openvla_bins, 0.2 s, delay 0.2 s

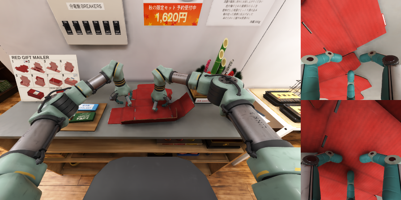R 51 46 693, 0 74 67, -100 5 -6, 45, tips 0 -31 131, 27 15 131, -26 15 131. L -152 20 690, 10 73 67, -99 13 1, 47, tips 0 31 133, 27 -16 133, -27 -16 133. Base. Head 0 42. Camera 499, 0 -74 -67

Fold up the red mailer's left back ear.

128 128 128 128 128 128 86 128 128 128 128 128 129 127 128 128 128 128 129 128 128 128 83 128 128 128 128 128 128 128 128 128 128 128 128 128 128
